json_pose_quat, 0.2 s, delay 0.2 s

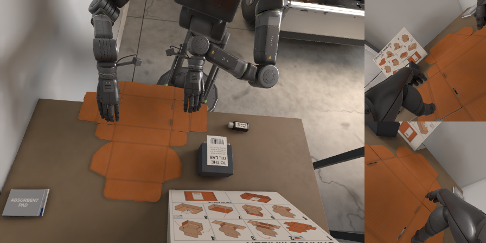R 596 -150 864, 1 -10 -99, 88 48 -4, 96, tips 15 -12 123, 21 106 124, 4 107 125, -13 107 122, -28 104 102. L 459 104 872, 19 10 -98, -93 -31 -22, 64, tips 15 -9 125, 21 -88 126, 4 -88 125, -13 -87 122, -27 -90 109. Base. Camera 873 177 1570, -42 -8 -90, -39 92 10
{"right": {"position": [0.596, -0.150, 0.864], "rotation": [0.029, 0.510, 0.859, -0.041], "gripper": 0.096, "thumb": [0.015, -0.012, 0.123], "index": [0.021, 0.106, 0.124], "middle": [0.004, 0.107, 0.125], "ring": [-0.013, 0.107, 0.122], "little": [-0.028, 0.104, 0.102]}, "left": {"position": [0.459, 0.104, 0.872], "rotation": [0.098, -0.808, 0.578, -0.050], "gripper": 0.064, "thumb": [0.015, -0.009, 0.125], "index": [0.021, -0.088, 0.126], "middle": [0.004, -0.088, 0.125], "ring": [-0.013, -0.087, 0.122], "little": [-0.027, -0.090, 0.109]}, "base": [0.000, 0.000, 0.000]}

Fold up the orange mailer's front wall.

{"right": {"position": [0.556, -0.072, 0.861], "rotation": [-0.034, 0.401, 0.915, 0.018], "index": [0.021, 0.105, 0.124], "little": [-0.029, 0.105, 0.102]}, "left": {"position": [0.414, 0.067, 0.876], "rotation": [0.203, -0.766, 0.590, -0.154], "gripper": 0.062, "thumb": [0.015, -0.008, 0.124], "index": [0.021, -0.086, 0.125], "middle": [0.004, -0.086, 0.125], "little": [-0.028, -0.089, 0.109]}}
